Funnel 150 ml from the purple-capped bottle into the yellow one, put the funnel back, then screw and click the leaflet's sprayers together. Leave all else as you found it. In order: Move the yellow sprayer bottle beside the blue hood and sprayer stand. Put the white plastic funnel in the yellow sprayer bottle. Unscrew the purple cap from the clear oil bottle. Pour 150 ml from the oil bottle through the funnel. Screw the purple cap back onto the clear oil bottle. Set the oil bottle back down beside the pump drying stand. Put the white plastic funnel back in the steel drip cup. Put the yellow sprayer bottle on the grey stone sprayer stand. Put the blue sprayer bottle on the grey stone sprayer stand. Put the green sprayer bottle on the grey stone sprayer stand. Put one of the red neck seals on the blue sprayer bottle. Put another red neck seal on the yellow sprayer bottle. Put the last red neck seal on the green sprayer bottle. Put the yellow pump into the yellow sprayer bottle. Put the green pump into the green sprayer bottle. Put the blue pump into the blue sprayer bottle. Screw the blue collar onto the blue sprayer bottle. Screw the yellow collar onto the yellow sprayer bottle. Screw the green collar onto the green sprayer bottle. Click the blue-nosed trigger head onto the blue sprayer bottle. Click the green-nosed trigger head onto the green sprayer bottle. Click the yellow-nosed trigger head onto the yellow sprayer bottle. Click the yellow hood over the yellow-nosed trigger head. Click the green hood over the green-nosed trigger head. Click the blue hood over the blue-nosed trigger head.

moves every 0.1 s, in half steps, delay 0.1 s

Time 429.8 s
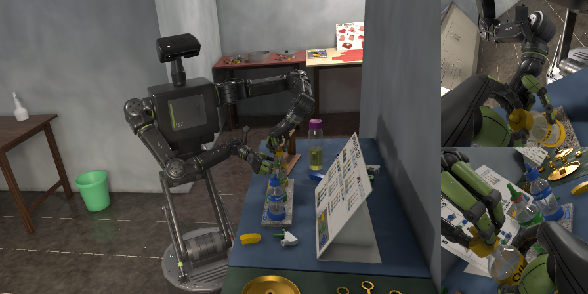C524 R541678596594533490489500401047t515514624i524576626m506576625r490543556l478542551e431672592 L541660594499600501600501490027t516476624i524434625m506434625r490457556l478459551e573609663

L494498501501602498500t501474491
L496498499501602498500t500474492i498512497m500511496
L497498501501602498500t500475492e479494432
L497498501501590498500e479480446
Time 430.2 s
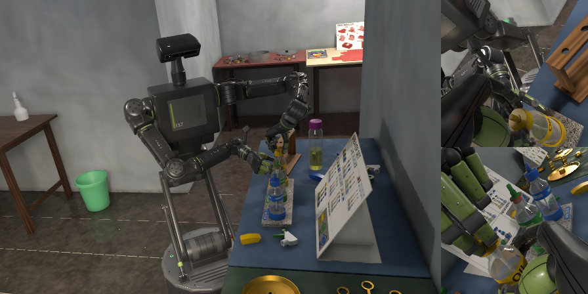C524 R541678595594533489489500401047t515514624i524576626m506576625r490543556l478542551e431672592 L541660594499600501566501425027t516476624i524433625m506434625r490457556l478459551e570607645

L497498501499570497500t499477493m500511496e482470463
L497498501499546497500i498512497
Le492484490
hold
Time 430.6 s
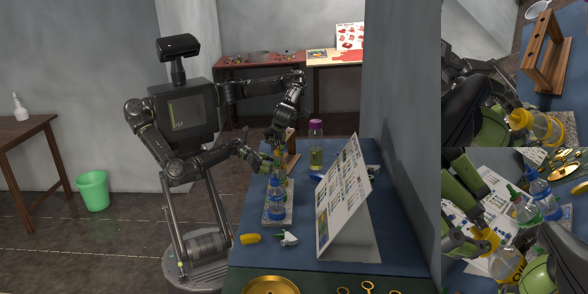C524 R541678596594533489489500401047t515514624i524576626m506576625r490543556l478542551e431671592 L541660594499600501527501404027t516475624i524433626m506433626r490457556l478459551e566602637

L497498501498502499500
hold
hold
Lt499488498i499506499m500506498
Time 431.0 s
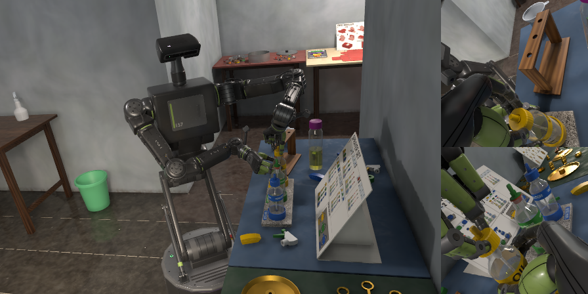C524 R541678596594533489489500401047t515514624i524576626m506576625r490543556l478542551e431672592 L541660594499600501526501403027t516475624i524433626m506433626r490457556l478459551e566601637

Lt501500500i500501500m500501500
Lt500502500i500498500m500498500
Rt501525495i500487497 Lt499504500i500496500m500496500
Lt498509499i499489499m500489499r500501502l500501501
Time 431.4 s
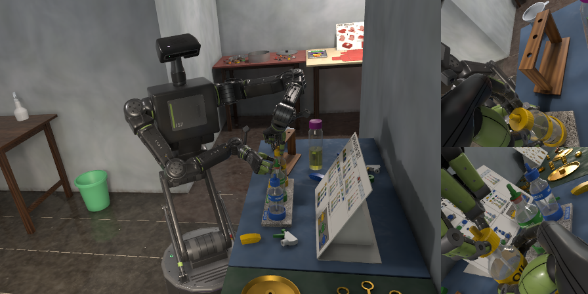C524 R541678596594533490489500401047t515514624i524576626m506576625r490543556l478542551e431672592 L541660594499600501526501403032t517478624i524431626m506431626r490457556l478459551e566601637

Lt499509500i499488499m500489499r500503503l501503503
Lt499506500r500502506l500502505
Lt499502500i500498500m500498500r500501504
Lr500500503l500500502
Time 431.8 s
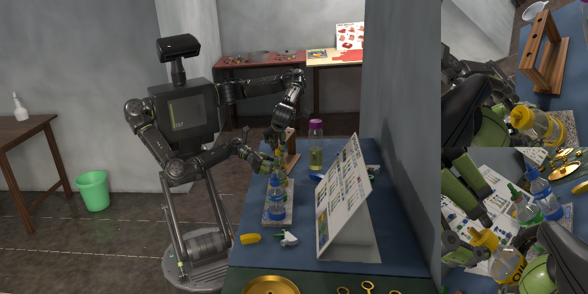C524 R541678596594533490489500401047t515514624i525576625m506576625r490543556l478542551e431672592 L541660594500600501526501403052t516486624i523418625m506420625r490460561l478461555e566601637

Li500502500r500500502l501500502
L499498502500486500500r500500502
L499500502500464500500r500500502l501500502
L499502502500436500500r500500502l500500502
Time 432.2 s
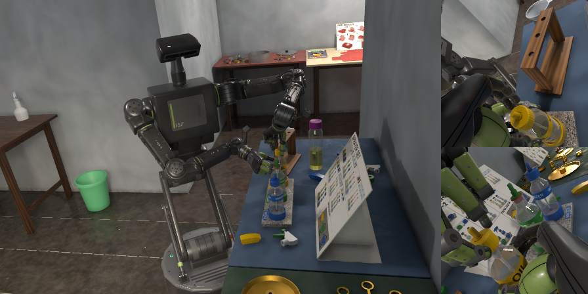C524 R541678596594533490489500401047t515514624i525576625m506576625r490543556l478542551e431672592 L541660594500600501533501406051t515486624i523420625m506421625r490460563l479461557e566601637

L499502502498408499500r500500502e521512551
L501502503498392499500
L499500502498386499500r500500501l500500501e523510586
Rt503526495 L499498502498386499500
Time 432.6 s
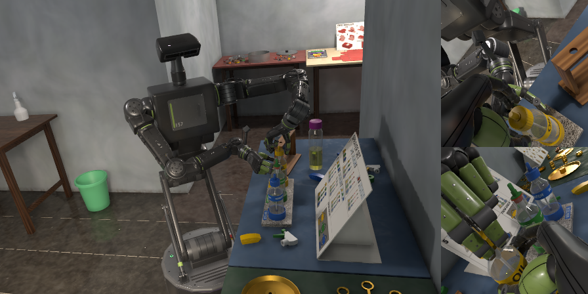C524 R541678596594533490489500401047t515514624i525576625m506576625r490543556l478542551e431671592 L541661594500600501586500449051t515486624i523420625m506421625r490460566l478461559e570604648

L499496502497384501500
L498496503497386501500
L498498503497384501500
L496496502497390501500
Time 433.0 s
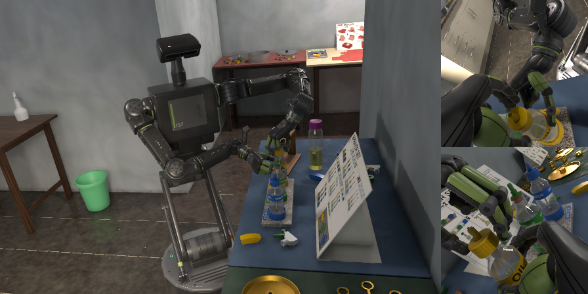C524 R541678596594533490489500401047t515514624i525576625m506576625r490543556l478542551e431672592 L541661594501600501595499532051t515486624i523420625m506421625r490460566l478461560e573608669

L494496501497402501500
L496496499497408501500
L496496499498412499500
L494496501498414499500
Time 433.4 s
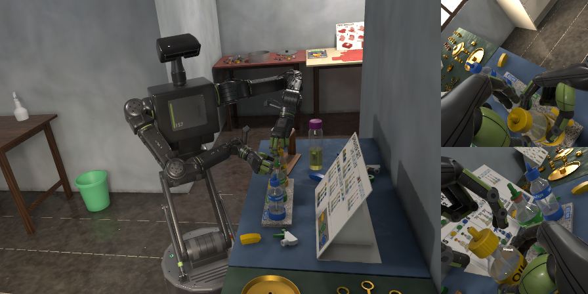C524 R541678596594533490489500401047t515514624i525576625m506576625r490543556l478542551e431672592 L541661594500600501548499588051t515486624i523420625m506421625r490460566l478461560e572613685

L494496501497418501500
L497496501497430501500
L498498499500448500500
L498498499500472500500
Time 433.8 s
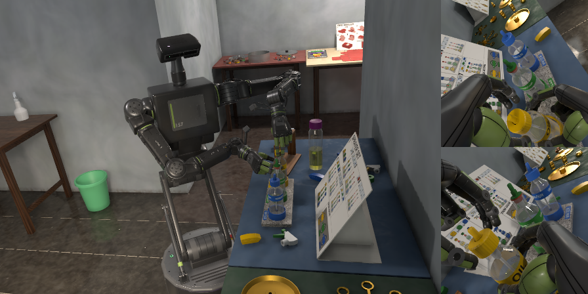C524 R541678596594533490489500401047t515514624i525576625m506576625r490543556l478542551e431672592 L541661595500600500495500600051t515486624i523420625m506421625r490460566l478461560e571615688

hold
hold
L497498505t500496500i500503500m501503500
L497498508t500488500i500512500m501512500
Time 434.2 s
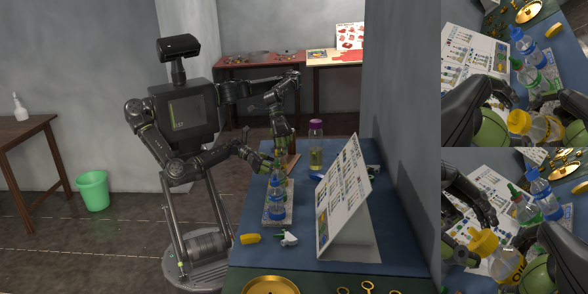C524 R541678596594533490489500401047t515514624i525576625m506576625r490543556l478542551e431672592 L541661594500600500487500599051t515486624i523420625m506421625r490460566l478461560e571614687

Lt500488500m500512500
Lt500489500i500511500m500507500
Lt500501500i500504500m500500499
Lt500496499m500504499
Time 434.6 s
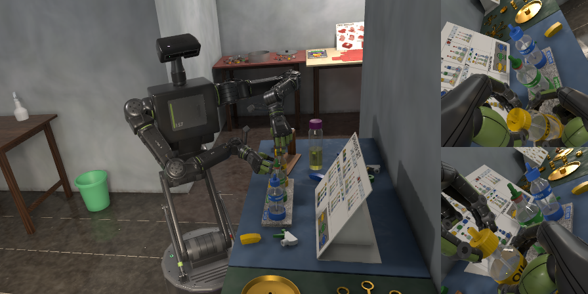C524 R541678596594533490489500401047t515514624i525576625m506576625r490543556l478542551e431672592 L541661595500600500487500599030t515476625i524432626m506430626r490460566l478461560e571614688

Lt502482495i499508498m499511497r500500498l501499498
Lt503470490i498513496m499516495r500500497
Lm499515494l501499497
L499498502500504500500t503470490i498515496m500517494r500500497
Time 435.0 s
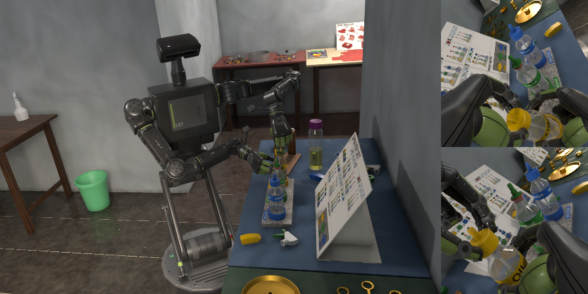C524 R541678596594533490489500401047t515514624i525576625m507576625r490543556l478542551e431672592 L541661595500600500487500599028t515475624i523433625m506431625r490460564l479460558e571614688

L499498502500520500500t503470489i499515495m500517493r500500497l500500498
Rt504526495i498487497 L499498502501542498500r500500497l500500498
L498500503501562498500t502468488i498516495m499518493r500500497l500500498
L499500502500576500500l500499498
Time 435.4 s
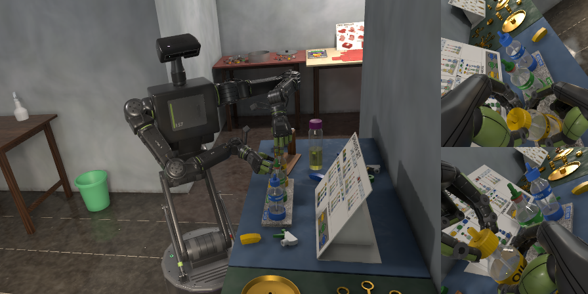C524 R541678596594533490489500401047t515513625i525575625m506576625r490543556l478542551e431672592 L541661595501600500509499600027t516474624i524433625m507432625r490460560l479460555e571615689

L499500502502584501500t502469488m499517493r500499497l500499498
Rt504527495m499487497 L497502501503588499500t501470489i498515495l500499498
L497502501501592498500t501472490i498514496m500516494l500499498
L497502501500598500500r499499499l500499498
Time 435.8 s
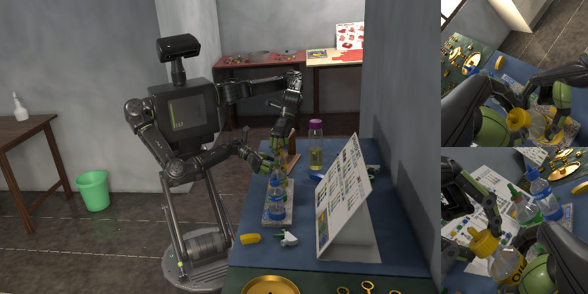C524 R541678596594533489489500401047t515513625i524575625m506576625r490543556l478542551e431672592 L541661595501600500566499575027t516474624i523433625m506432625r490459557l478459552e572614686

Rt503527495 L499502502502600501500t501473491m500515495r499499499e508480418
Rm500488497 L497502501503602499500i499513496
L497502501501602498500
L496502502503602499500t500474491r500499499e493480408
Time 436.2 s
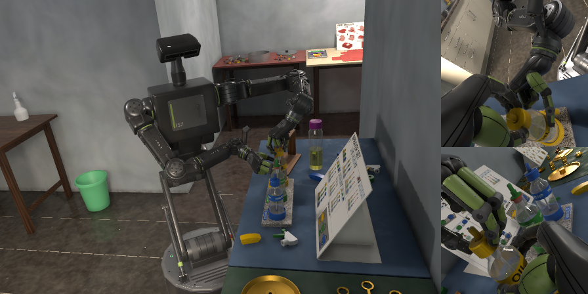C524 R541678596594534489489500401047t516513625i524576625m506576625r490543556l478542551e431672592 L541661595500600499599500511027t516475624i524433625m507432626r490458556l478458551e573610670

L496502502504600498500m499514495
L496502502502602497500t500474492i498512497
L496502502501602498500
L496502502504602498500t501473491e480494430
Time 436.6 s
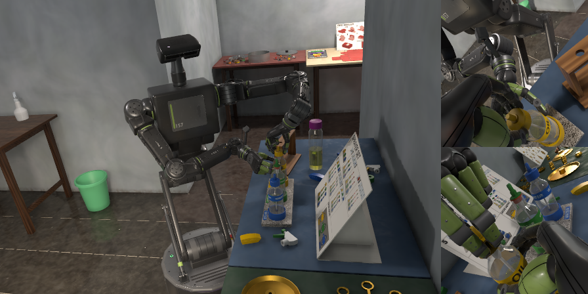C524 R541678596594534489489500401047t516513625i524575625m506576625r490543556l478542551e431672592 L541661595500600499580500440027t516475624i524433625m507432625r490457556l478458551e571607651

L496502502504592498500
L496502499502572497500t500474491e482480459
L496502502501548498500
L496502502501522498500e494486491
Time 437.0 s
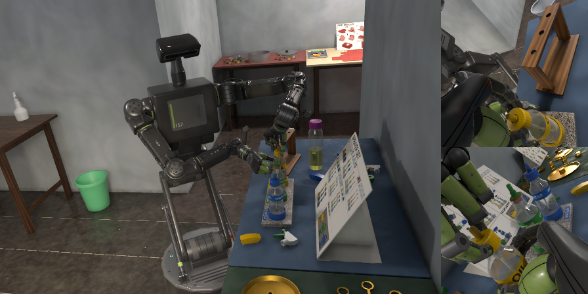C524 R540678596594533489489500401047t516513625i524575625m506576625r490543556l478542551e431672592 L541661595500600500532500405027t516475624i524433625m507432625r490457556l478458551e567605639

Lt500473491i498512496m499514495
Rt503528495m499487497
Lt500472491i498513496
L497498501500500500500
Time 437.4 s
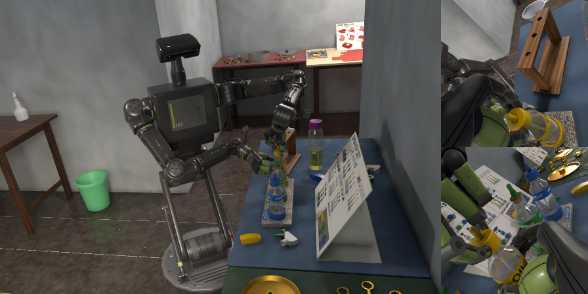C524 R540678596594533489489500401047t515513625i524575625m506576625r490543556l478542551e431672592 L541661595499600500527500404027t516475624i523433625m506432625r490457556l478458551e567603638

hold
hold
hold
L497498501500500500500
